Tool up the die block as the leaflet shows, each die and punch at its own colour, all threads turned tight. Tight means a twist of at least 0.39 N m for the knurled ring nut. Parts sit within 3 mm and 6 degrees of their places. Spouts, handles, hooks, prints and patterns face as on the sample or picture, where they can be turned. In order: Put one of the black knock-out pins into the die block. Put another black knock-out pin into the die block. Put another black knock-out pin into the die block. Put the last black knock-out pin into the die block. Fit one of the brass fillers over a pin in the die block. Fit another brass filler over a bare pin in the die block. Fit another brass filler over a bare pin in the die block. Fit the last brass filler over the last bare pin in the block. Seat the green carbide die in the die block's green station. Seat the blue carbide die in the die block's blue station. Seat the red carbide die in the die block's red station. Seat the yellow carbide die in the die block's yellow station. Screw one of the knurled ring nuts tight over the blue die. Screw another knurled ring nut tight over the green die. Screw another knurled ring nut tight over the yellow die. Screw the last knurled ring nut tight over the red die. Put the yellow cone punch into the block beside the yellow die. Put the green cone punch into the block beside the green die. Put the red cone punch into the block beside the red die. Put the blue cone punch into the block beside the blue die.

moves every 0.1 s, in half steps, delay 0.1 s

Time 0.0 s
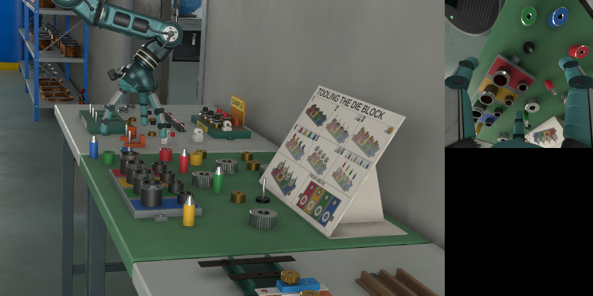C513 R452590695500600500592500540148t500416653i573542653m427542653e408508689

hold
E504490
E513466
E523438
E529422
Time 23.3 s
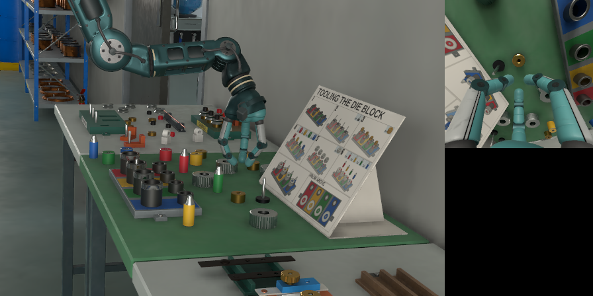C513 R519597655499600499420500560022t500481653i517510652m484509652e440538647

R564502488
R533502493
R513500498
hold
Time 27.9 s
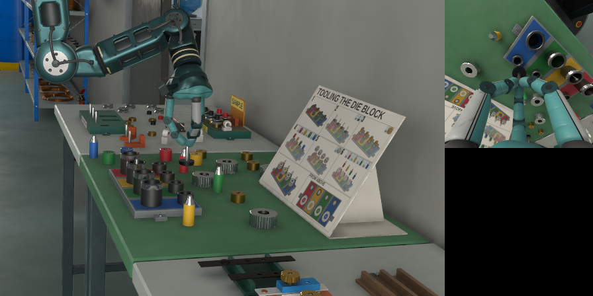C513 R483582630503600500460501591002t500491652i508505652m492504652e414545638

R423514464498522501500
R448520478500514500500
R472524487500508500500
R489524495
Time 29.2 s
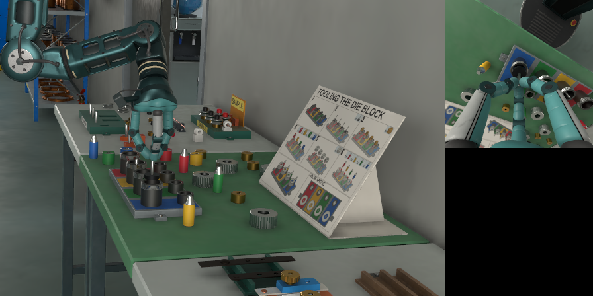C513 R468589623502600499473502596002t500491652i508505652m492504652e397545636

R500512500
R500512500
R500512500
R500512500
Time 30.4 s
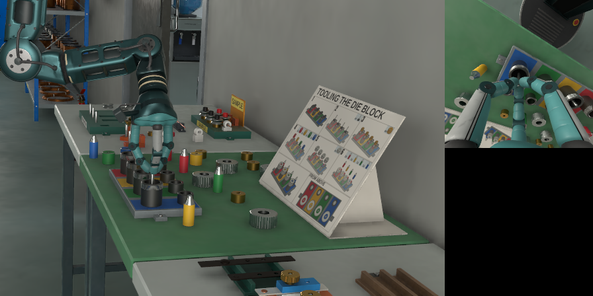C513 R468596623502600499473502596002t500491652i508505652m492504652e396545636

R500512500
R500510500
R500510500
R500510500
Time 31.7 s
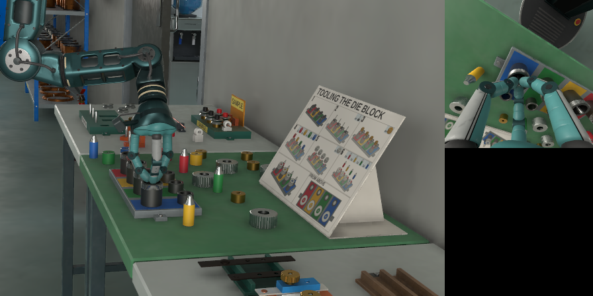C513 R468601623502600499473502596004t500490653i509505653m491505653e396545636

Rt500499499i501501499m499501499
Rt500498499i502501499m498501499
Rt500493500i506503500m494504500
Rt500493500m493504500
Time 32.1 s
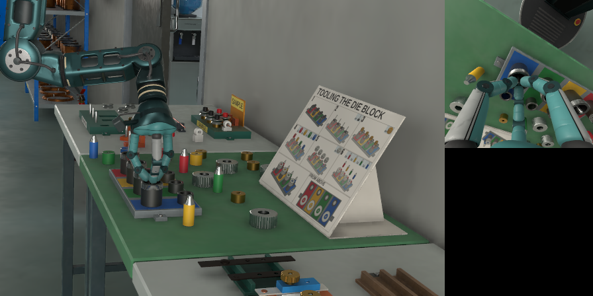C513 R468601623502600499473502596008t500487652i511506652m489506652e396545636

Rm495503500
Rt500498500i502501500
hold
R500498500
R500494500
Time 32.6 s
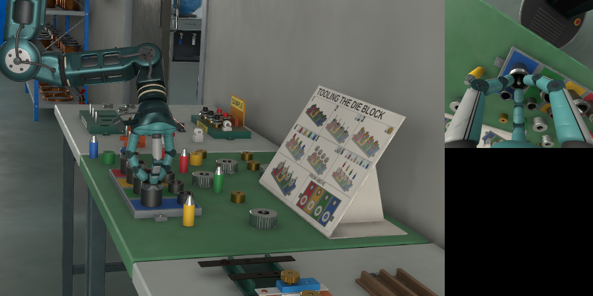C513 R468601623502600499473502596021t500481652i516509652m484510652e396545636

R501482502
R503472509500498500500
R510472522500496500500
R519480541500492500500
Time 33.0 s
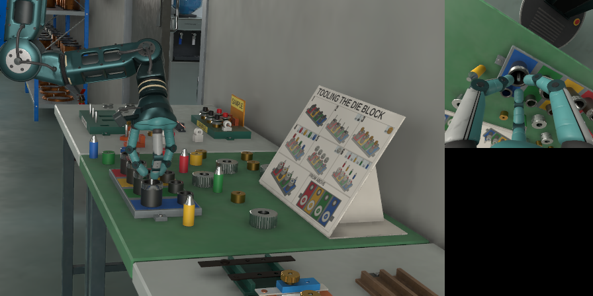C513 R468597623503600499473502596021t500481652i516509652m483510652e396545636

R531484570502486501500
R541488594502482501500
R544490603502480501500
R543494605501478502500
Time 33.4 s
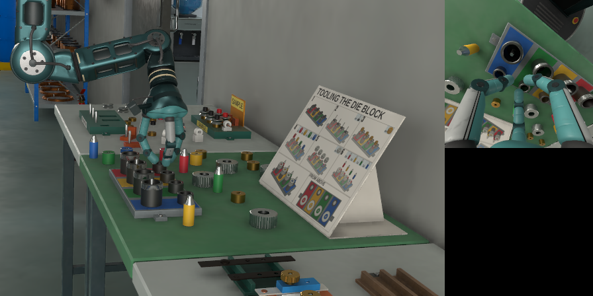C513 R474593637503600500464501593021t500481652i516509652m483510652e403545636

R541494605502480501500
R541494605502480501500
R539494606500480500500
R539494606501480498500
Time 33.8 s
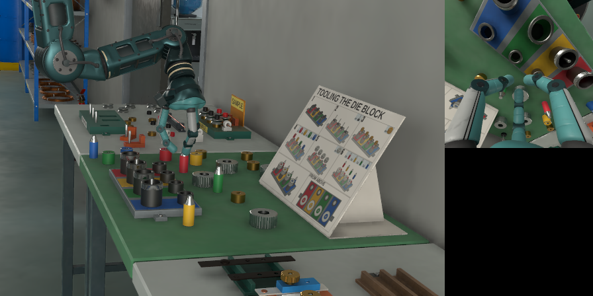C513 R483592659502600500451501587021t500481652i516509652m483510652e416545642

R537494605502480499500
R537492605502480499500
R537490605501480498500
R536490607501480498500
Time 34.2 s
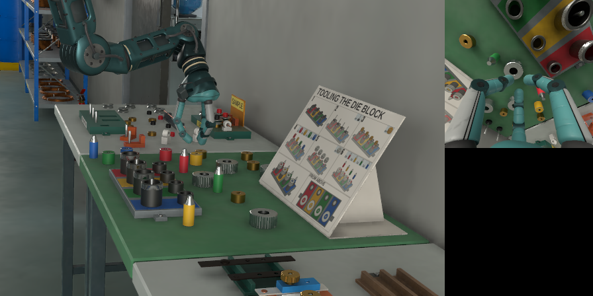C513 R491591681503600500438501579021t500481652i516509652m483510652e427541654

R535490607503480497500
R533488606503480497500
R533488606501480496500
R531488599501482496500
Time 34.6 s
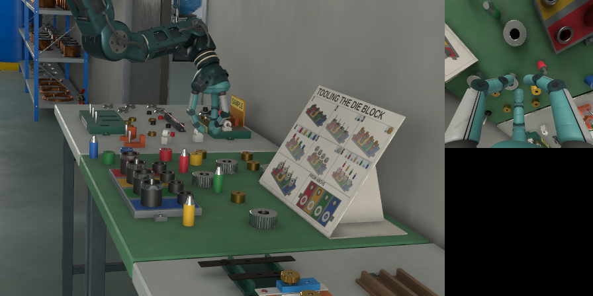C513 R498589704504600501428502569021t500481652i516509652m483510652e437534668

R522490578503486497500
R514492550502490499500
R508496523502494499500
hold
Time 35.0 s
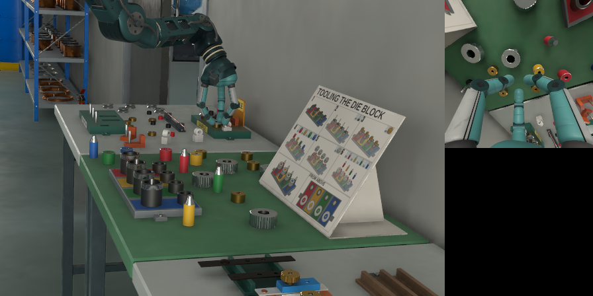C513 R503587720506600502421503561021t500481652i516509652m483510652e443524680

hold
hold
R500500500 B502500500
B509500500
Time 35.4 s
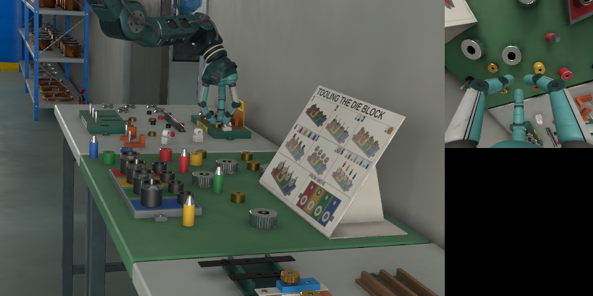C513 R504587721506600503420503560021t500481652i516509652m483510652e443524680

B522500500
B536500500
B548500500
B557500501
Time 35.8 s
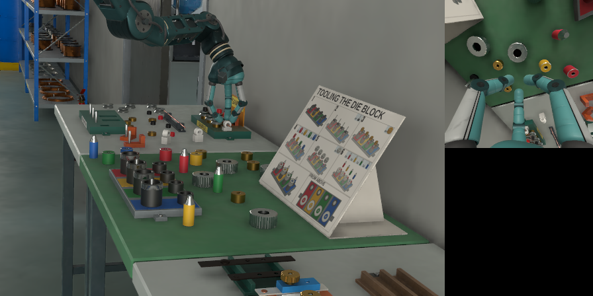C513 R510586723507600503420504560021t500481652i516509652m483510652e451524682

B562500501
R502500501 B564500501
B562500500
B557500500
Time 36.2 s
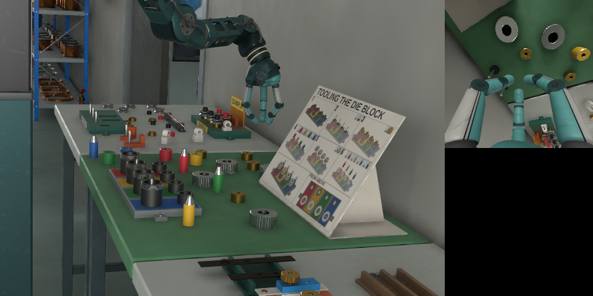C513 R535587731506600503420503560021t500481652i516509652m483510652e475524690

B548500500
B537500500
B524500500
B511500500
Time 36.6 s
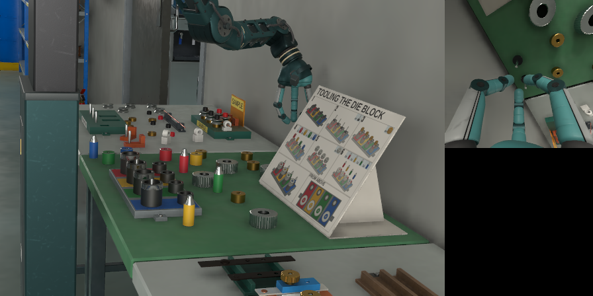C513 R556587737506600503420503560021t500481652i516509652m483510652e495524696

hold
hold
hold
hold
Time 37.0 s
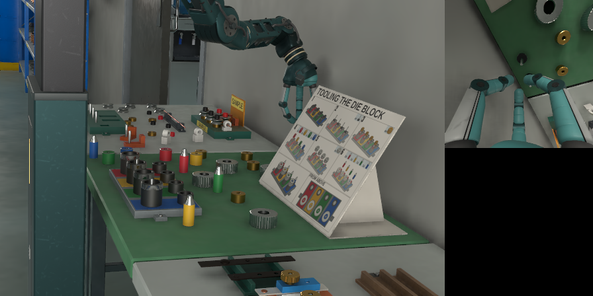C513 R557586738506600503420503560021t500481652i516509652m483510652e497524697

hold
hold
hold
hold
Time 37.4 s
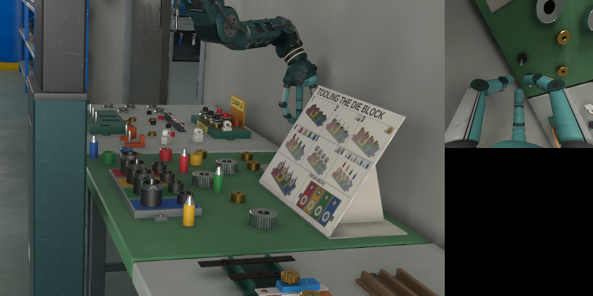C513 R558587738506600503420503560021t500481652i516509652m483510652e497524697

R498500499
R500510500e500510500
R502528501e500528500
R502542501e500542500
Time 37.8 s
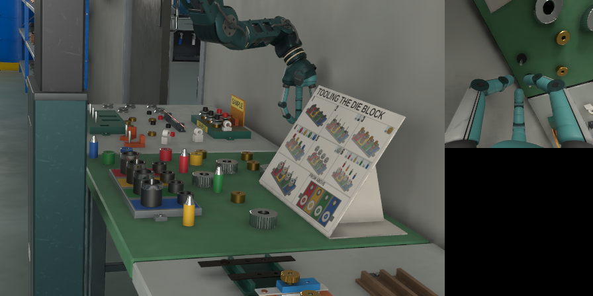C513 R558587738506600503420503560021t500481652i516509652m483510652e497525697

R500546500e500546500
R500540500e500544500
R498528499e500534500
R500512500
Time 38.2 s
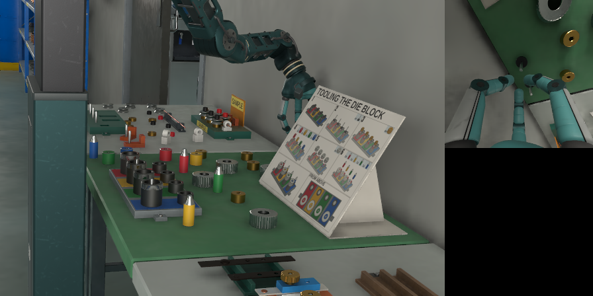C513 R558596738506600503420503560021t500481652i516509652m483510652e497534697

hold
hold
hold
R496510493
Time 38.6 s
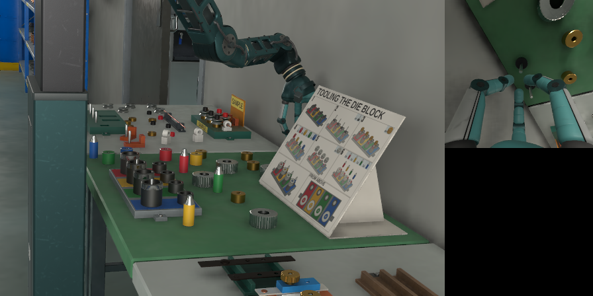C513 R558598738506600503420503560021t500481652i516509652m483510652e497536697

R494522486
R494534486
R495538490
R497534495
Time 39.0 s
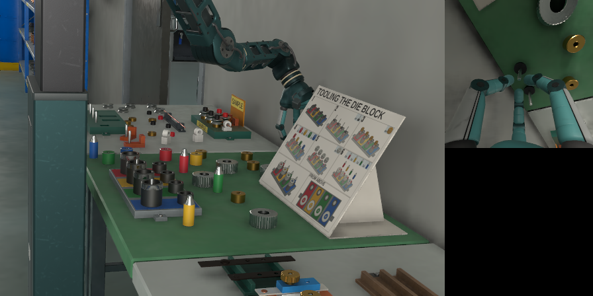C513 R557603736506600503420503560021t500481652i516509652m483510652e496537695

R500522500
R499510502
R500504500
hold
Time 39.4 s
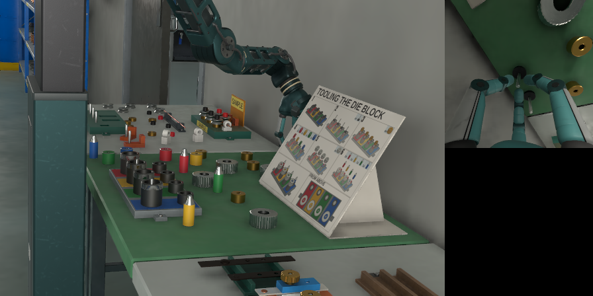C513 R556607736506600503420503560021t500481652i516509652m483510652e497537695

hold
Rt500502500i498499500m502499500
Rt500505500i496498500m504498500
hold
Rt500505500i496498500m504498500
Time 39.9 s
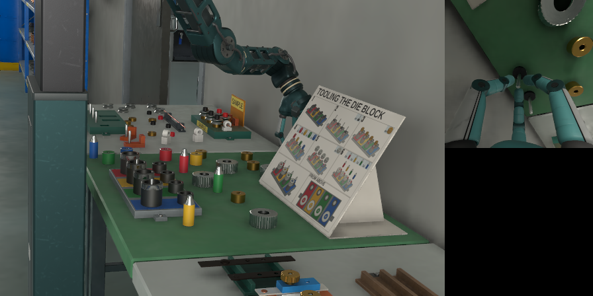C513 R557607736506600503420503560018t500483652i515509652m485509652e497537695

Rt500504500i496498500m504498500
Rt500504500i496498500m504498500
Rt500505500i496498500m504497500
Rt500505500i496498500m505497500
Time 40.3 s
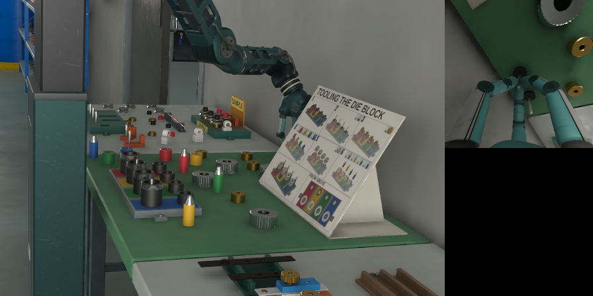C513 R557607736506600503420503560007t500489652i510506652m489506653e497537695

Rt500501499i499499499m502499499
Rt500506496i492495495m509495494
Rt500512493i485491490m515491489
Rt500515491i481489487m519489487
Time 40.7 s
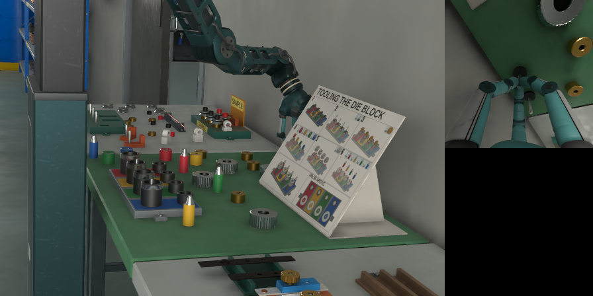C513 R556607736506600503420503560003t500491652i509505652m491505652e497537695

Rt500514492i482490488
Rm518490488
hold
hold
R500480500
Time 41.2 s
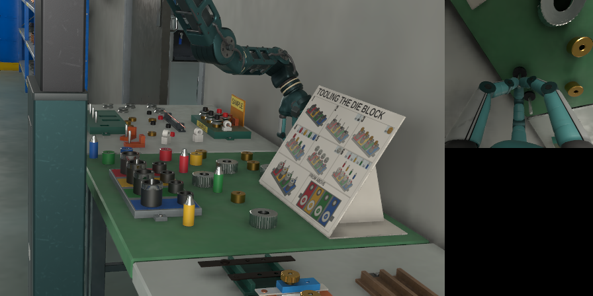C513 R556607736506600503420503560002t500491652i508505652m491505652e497537695

R499460496500502500500
R493448483498506499500
R488444469498510501500
R485444454498512501500
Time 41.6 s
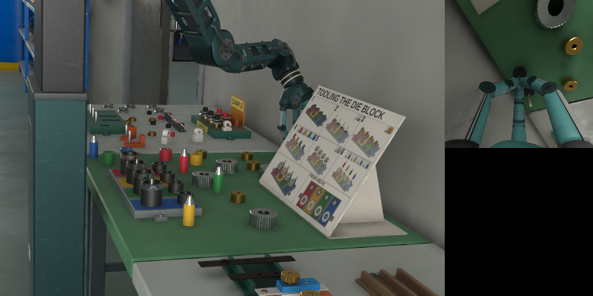C513 R556600734507600503421504561002t500491652i508505652m491505652e495539694

R485444445498514501500
R486458450498512501500
R492470464498508501500
R495486482
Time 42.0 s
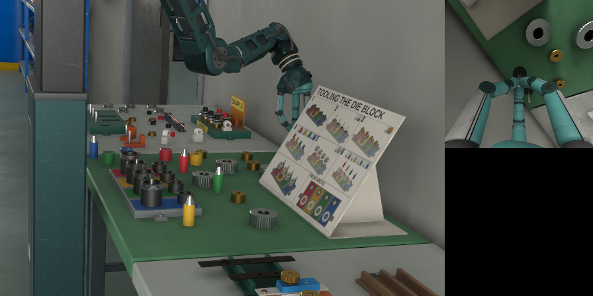C513 R553589724506600501427504568002t500491652i508505652m492505652e492543688

hold
hold
hold
B499500500
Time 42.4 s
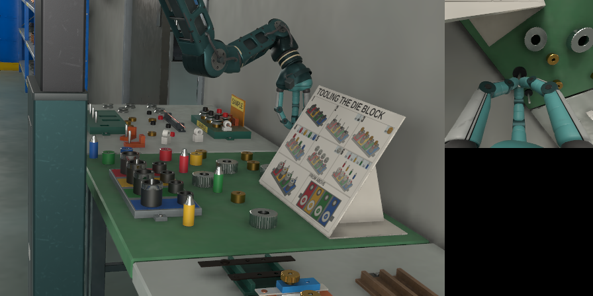C513 R552588722506600500428504569002t500491652i508505652m492505652e492544687

B493500500
B482500500
B469500500
B456500500
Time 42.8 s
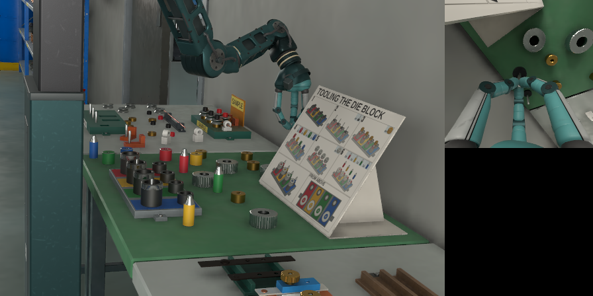C513 R550588721505600500428504569002t500491652i508505652m492505652e489544686

B446500501
B439500501
B436500501
B434500501
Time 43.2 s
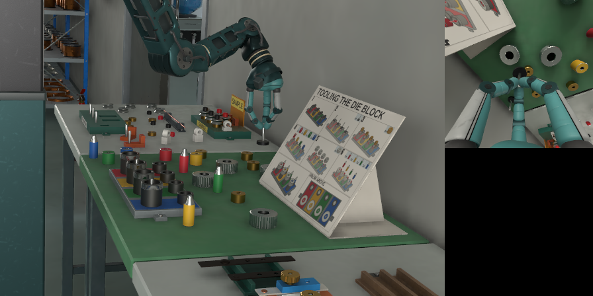C513 R529588715506600500428504569002t500491652i508505652m492505652e469544680

B436500501
B441500500
B448500500
B458500500
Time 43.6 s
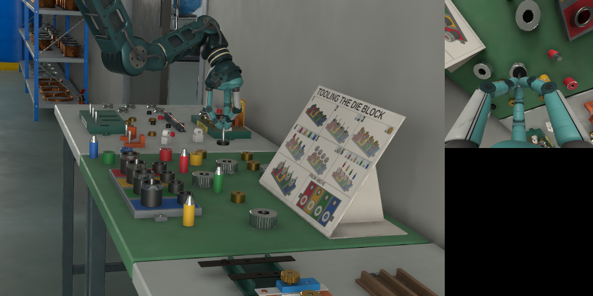C513 R503587707506600500428504569002t500491652i508505652m492505652e443544672

B470500500
B483500500
R508504502
hold
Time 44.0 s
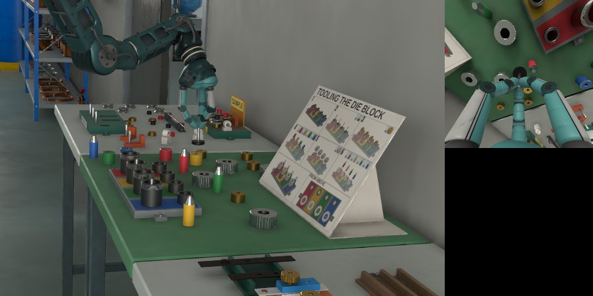C513 R490587703506600500428504569002t500491652i508505652m492505652e430544668

hold
hold
hold
hold
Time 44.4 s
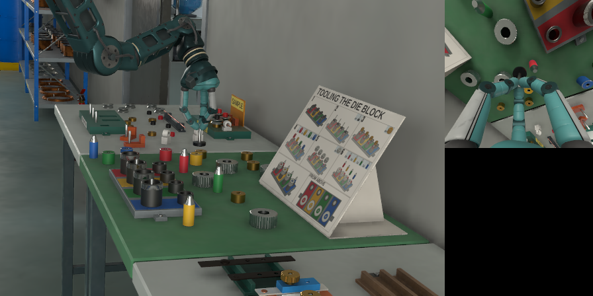C513 R491588703506600500428504569002t500491652i508505652m492505652e430544668

hold
hold
R493494477500502500500
R482488449500504500500
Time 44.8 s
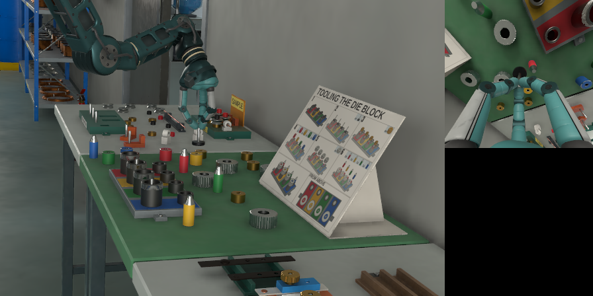C513 R490588703506600500428504569002t500491652i508505652m492505652e430544668

R472482422500506500500
R464480407501506498500
R459482402500506500500
R457486401500506500500
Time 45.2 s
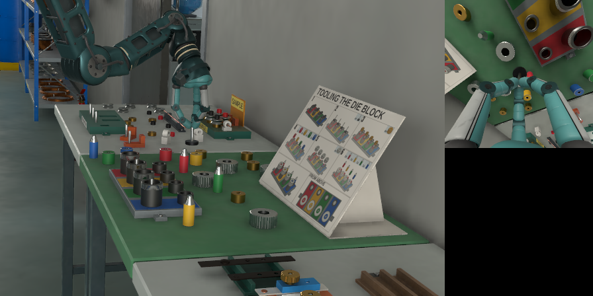C513 R485584689506600500430504572002t500491652i508505652m492505652e424549658

R457490403498508499500
R452494404498508499500
R450496403499506502500
R450498403499506502500
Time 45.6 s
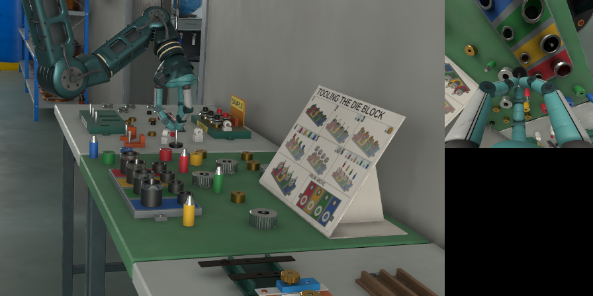C513 R476582668507600500434505575002t500491652i508505652m492505652e413555646

R450504405498508499500
R452510412498508499500
R461516429
R471520451497504501500
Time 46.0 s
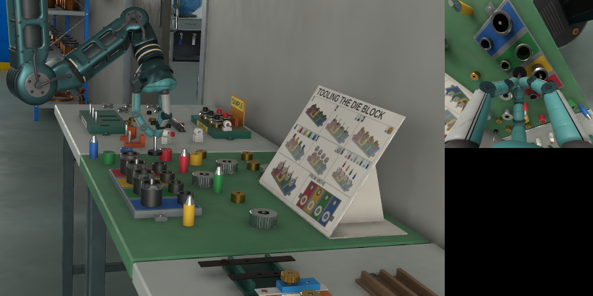C513 R465583649507600500438504578002t500491652i508505652m492505652e399557635

R485522474
R495522488
R499514497
hold
